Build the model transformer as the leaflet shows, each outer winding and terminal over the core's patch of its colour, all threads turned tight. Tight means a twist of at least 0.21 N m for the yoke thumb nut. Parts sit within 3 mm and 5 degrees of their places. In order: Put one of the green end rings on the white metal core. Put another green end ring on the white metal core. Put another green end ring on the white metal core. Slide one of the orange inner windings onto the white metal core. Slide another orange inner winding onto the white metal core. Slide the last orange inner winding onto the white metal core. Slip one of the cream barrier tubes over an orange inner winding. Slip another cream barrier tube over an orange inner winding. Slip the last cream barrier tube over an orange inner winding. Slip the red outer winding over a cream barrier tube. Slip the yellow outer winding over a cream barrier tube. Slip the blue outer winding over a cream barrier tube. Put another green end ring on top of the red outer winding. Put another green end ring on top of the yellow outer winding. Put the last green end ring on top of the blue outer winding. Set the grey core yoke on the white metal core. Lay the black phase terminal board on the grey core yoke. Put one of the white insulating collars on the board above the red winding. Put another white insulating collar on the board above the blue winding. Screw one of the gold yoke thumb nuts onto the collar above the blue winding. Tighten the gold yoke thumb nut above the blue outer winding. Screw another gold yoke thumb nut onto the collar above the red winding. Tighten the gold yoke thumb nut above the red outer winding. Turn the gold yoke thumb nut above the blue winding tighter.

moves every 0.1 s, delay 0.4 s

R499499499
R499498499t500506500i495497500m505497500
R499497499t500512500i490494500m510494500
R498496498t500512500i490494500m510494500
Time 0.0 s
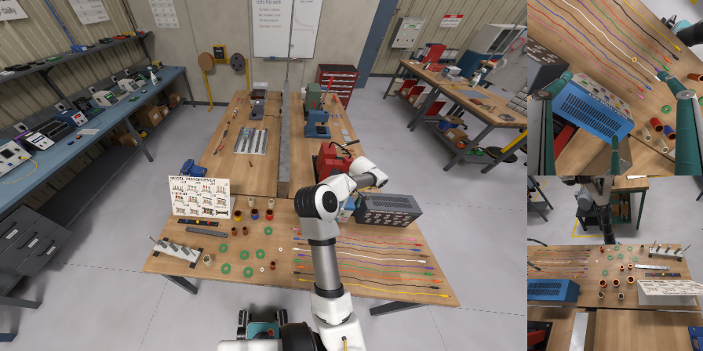C547 R601701381500600500400500498175t500404700i583548700m417548700e534604320

Rt500511500i491495500m509495500
Rt500511500i490495500m510495500
Rt500511500i491495500m509495500
Rt500511500i491495500m509495500
Rt500511500i491494500m509494500
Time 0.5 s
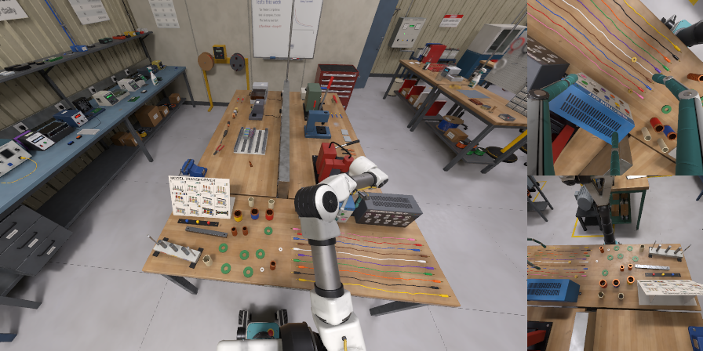C547 R601700381500600500400500498154t500417700i572542700m428542700e534604320

Rt500511500i491494500m509494500
Rt500511500i490494500m510494500
Rt500511500i490495500m510495500
R498498498t500511500i490495500m510495500
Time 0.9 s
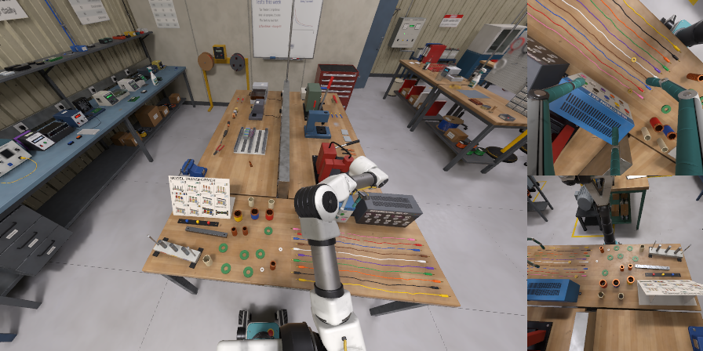C547 R601700381500600500400500498126t500432700i560535700m440535700e534604320

R498497497t500512500i490494500m510494500
Rt500510500i490494500m510494500
Rt500505500i496497500m504497500
Rt500502500i496498500m504498500
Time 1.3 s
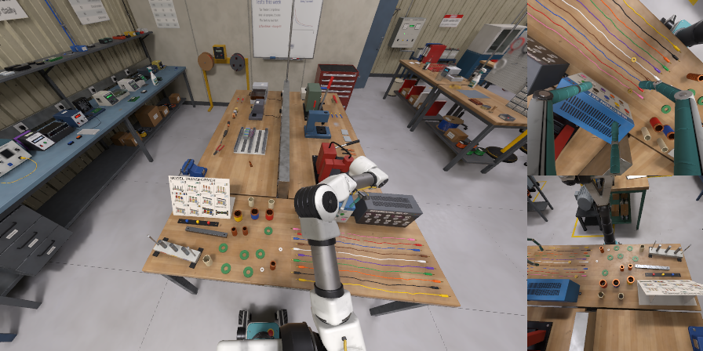C547 R601700381500600500400500498100t500445700i549528700m451528700e534604320

Rt500505499i494497499m506497499
Rt500501500i498499500m502499500
hold
R499499499
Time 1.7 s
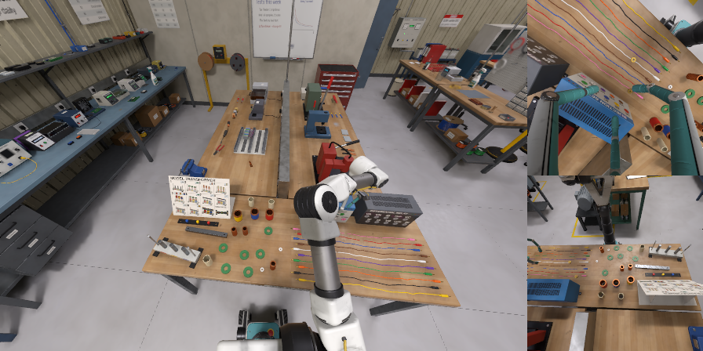C547 R601700380500600500400500498074t500458700i538522700m462522700e534603319

R500500498
R502502497
R504503495499499500500e504508506
R507505493e503511508
R510507491498498499500e503515510
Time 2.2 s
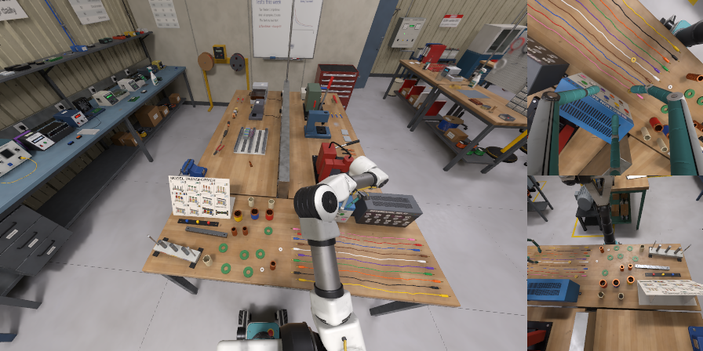C547 R601700380500600500400500498069t500459700i536521700m464521700e534603319

R512509489498498499500e504516511
R514511487497497499500e505519512
R516511486497497499500e505521514
R518513484497496499500e505525515
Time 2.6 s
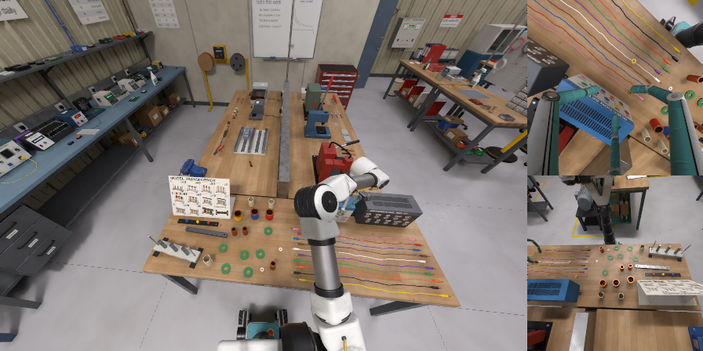C547 R602701379500600499400500498069t500459700i536521700m464521700e534605320

R520513483496495499500e505528516
R522513481496495499500e506530516
R524513480496494499500e506534517
R525513479496493498500e506536517
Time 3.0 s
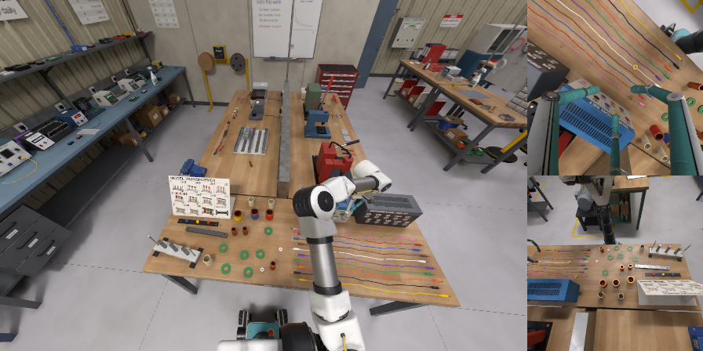C547 R607704376501600496400500495069t500459700i536521700m464521700e534609323

R526512479496492498500e505539516
R526511479496491497500e505542516
R526510479496490497500e505545515
R526508479496488496500e505547514
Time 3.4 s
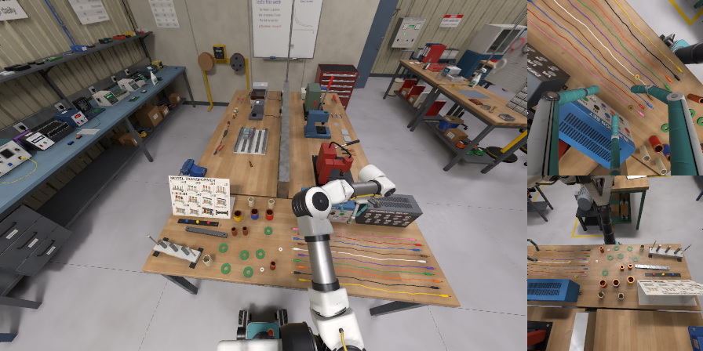C547 R614709370502600492401501490069t500459700i536521700m464521700e535618328

R525506480496487496500e506551513
R524504481495485495500e505553511
R523503483495483495500e505557509
R521501486494480494500
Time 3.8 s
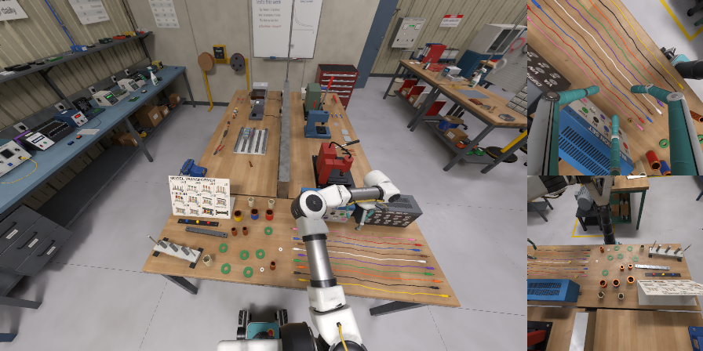C547 R623713364505599488402502481069t500459700i536521700m464521700e535630332

R517500489494478494500
R514498492493476494500
R510497495492474493500
R507497498490472492500e499571498
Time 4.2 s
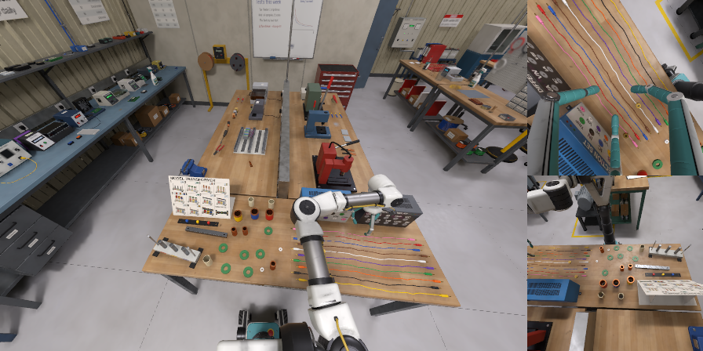C547 R632715357512598484407506463069t500459700i536521700m464521700e536649336

R505498500488471491500e511614491
R503500500483471489500e515622485
R503499501478472486500e513599479
R504497497473476481500e509580475
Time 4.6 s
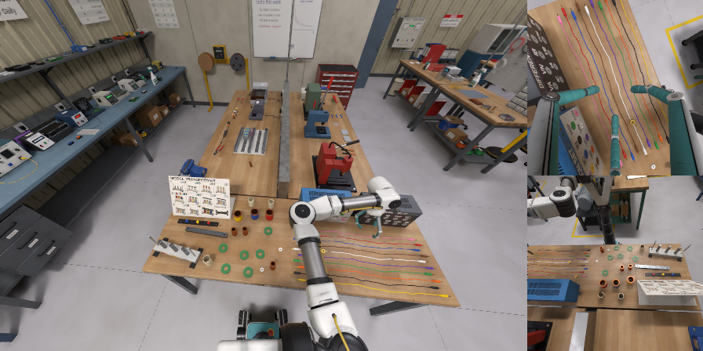C547 R637715355522596482418508443069t500459700i536521700m464521700e534653336

R508492493467482474500e508572472
R513482492463487465500e509569468
R513470496459490455500e510568464
R506457505458490445500
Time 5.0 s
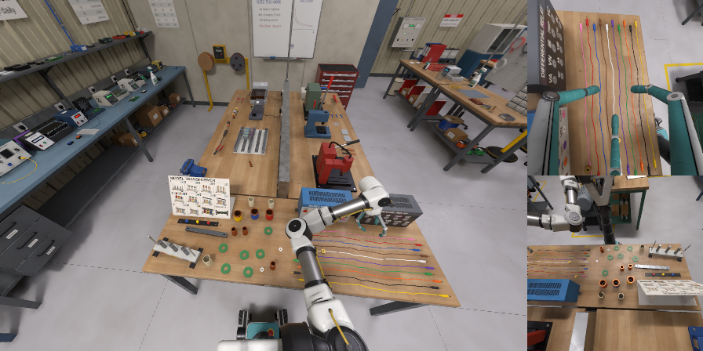C547 R641714354539589476440504420069t500459700i536521700m464521700e535684333

R490447521458488438500
R469444541459483432500e514562449
R445449559460477428500e520559445
R425461570462471424500e532556440
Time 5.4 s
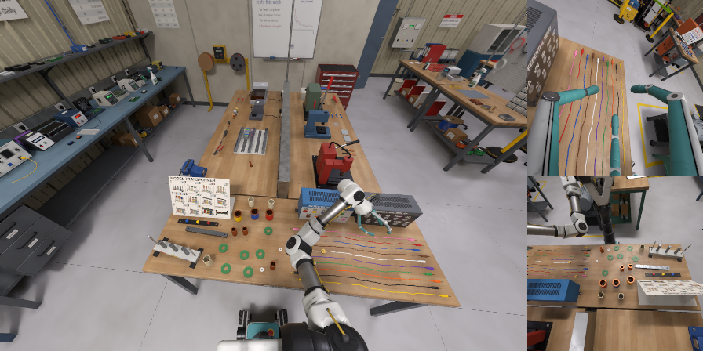C547 R647708351569557456454489412069t500459700i536521700m464521700e537707324

R420474567468467423500e551549440
R432483552476466428500e569536447
R452482534483468436500e581519458
R467475521487471444500e586503469
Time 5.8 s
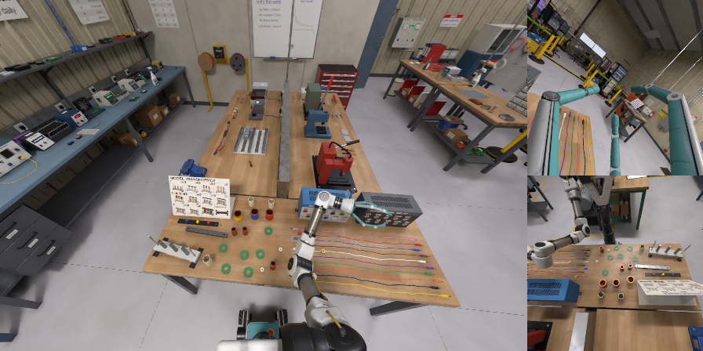C547 R641684364588469465458480412070t500459700i536521700m464521700e543731304

R472465515489476449500e587490478
R468458513488480451500e586480484
R459457515487486451500e583472487
R450462517485491451500e579465489
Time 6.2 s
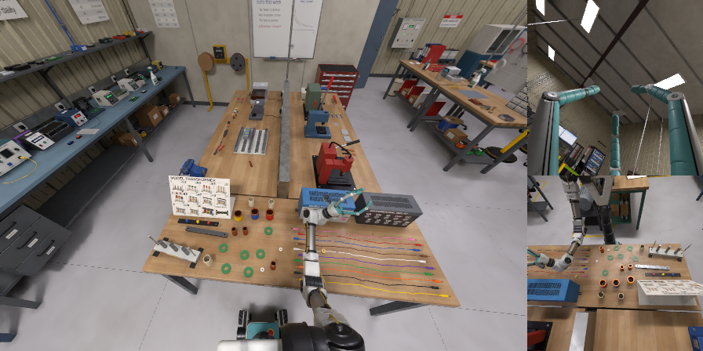C547 R620674382552415502473481406070t500459700i536521700m464521700e558740292

R443472518485496450500e575459490
R441484517486500450500e571454489
R443498515487503449500e568450488
R448511512488505449500e564447486
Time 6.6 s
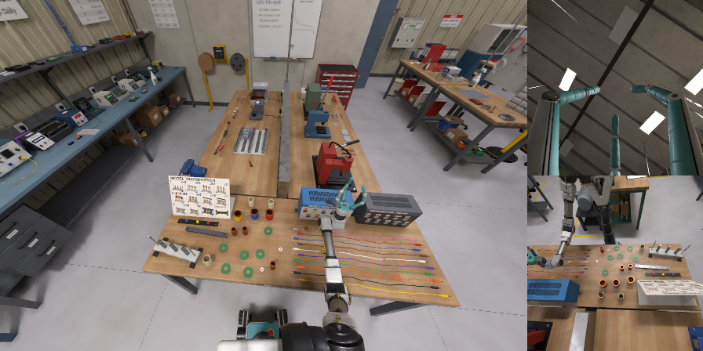C547 R606662389498402520485480403070t500459700i536521700m464521700e583736285

R455523508490505449500e559444485
R461533502491504449500e555440485
R465540494492501448500
R467545484492497447500
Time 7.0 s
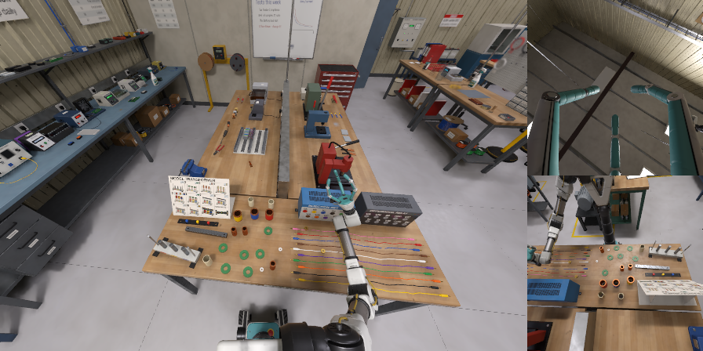C547 R585658396450421534476475406070t500459700i536521700m464521700e604724281

R470549473492493447500
R476550464491489449500
R485549459489488454500e524442492
R496547457488489458500e519448493
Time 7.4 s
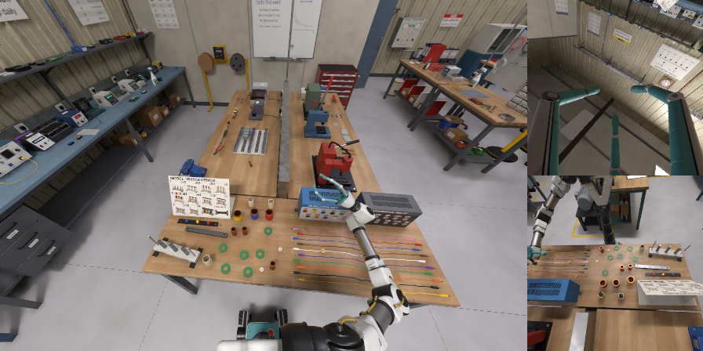C547 R569669399418462544460483410070t500459700i536521700m464521700e622707276

R507546457487491462500e515455492
R518544459486493464500e512460490
R527542460486496466500e510466489
R536539462486498467500e508471488
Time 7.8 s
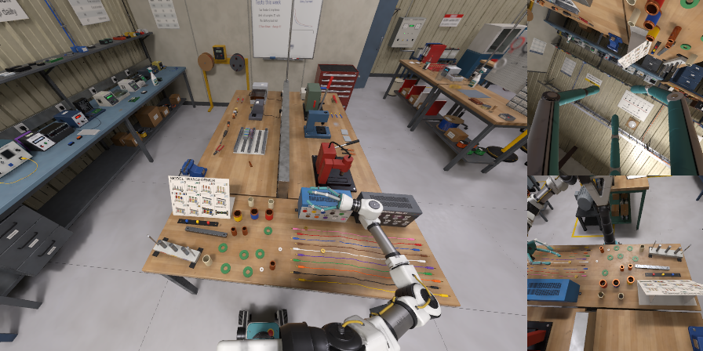C547 R559689389408514536463496407070t500459700i536521700m464521700e632687273

R543537463486501469500e507476487
R548534465486503470500e507476485
R551531466487505472500
R553527466488506474500
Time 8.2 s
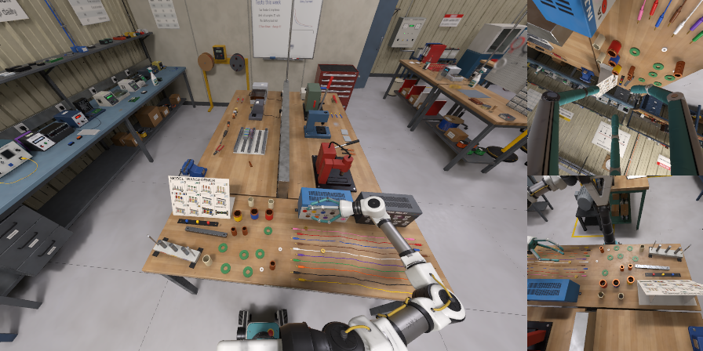C547 R565708374422557523469496405070t500459700i536521700m464521700e638671268

R554524467489508475500
R554521468490508477500e505488482
R551517470491509478500e504489483
R549515471492509480500e504490483
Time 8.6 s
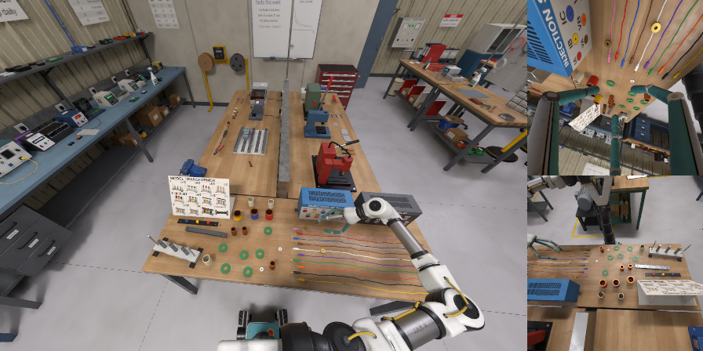C547 R580719364441579516465493407070t500459700i536521700m464521700e639665265

R546513472492509482500e503493484
R543511473493508484500e502494485
R539508476494508485500
R535506478495508487500
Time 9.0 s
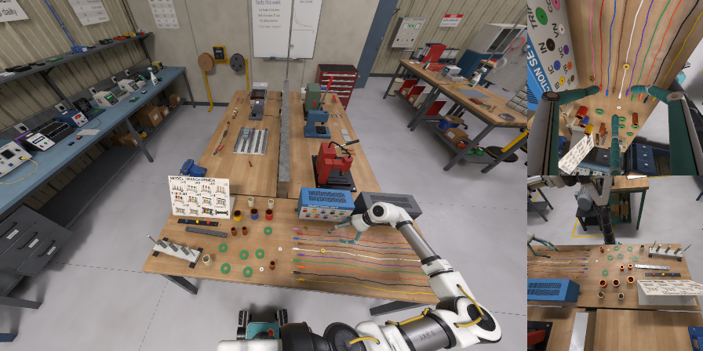C547 R598728354464593510455493411070t500459700i536521700m464521700e641662259

R530505480496507488500
R526504482496506490500
R522503484497505491500
R517502487497505493500
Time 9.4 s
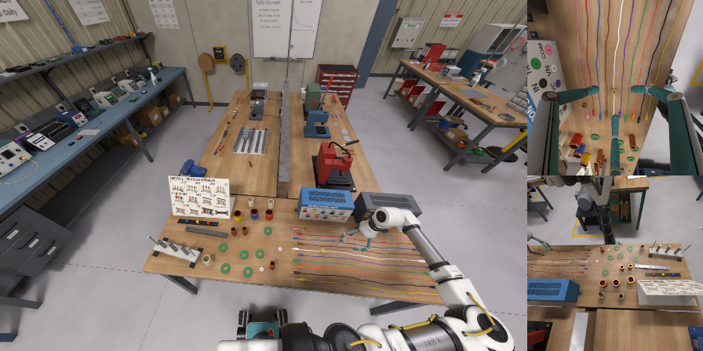C547 R615733345484599505445495417070t500459700i536521700m464521700e641659253

R513501489498504494500
R509500492
R506500495
hold
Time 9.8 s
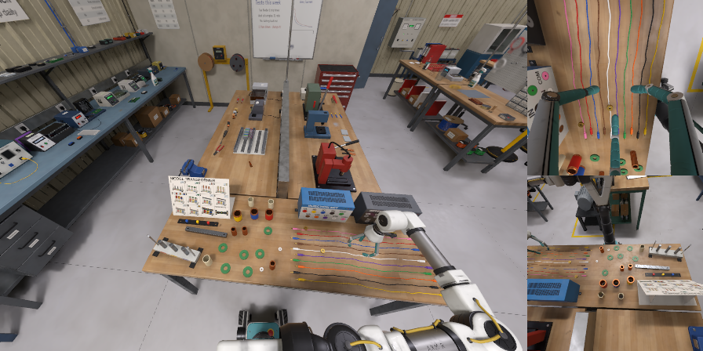C547 R624735340494600502440498420070t500459700i536521700m464521700e642658250

hold
hold
hold
B500501501
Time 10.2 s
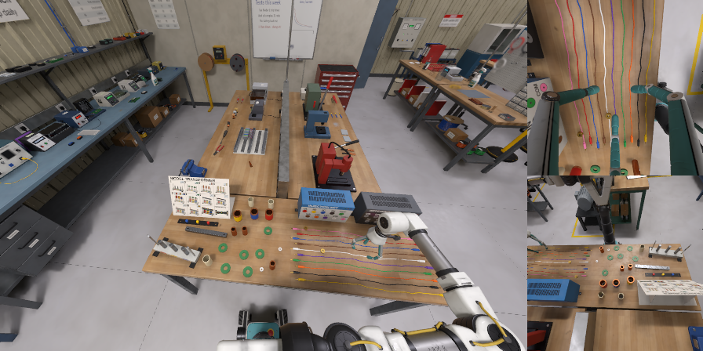C547 R628736337499600500437500422070t500459700i536521700m464521700e642658249

B502508507
R498498499 B504519516
B506532526
B508544535
B509553543
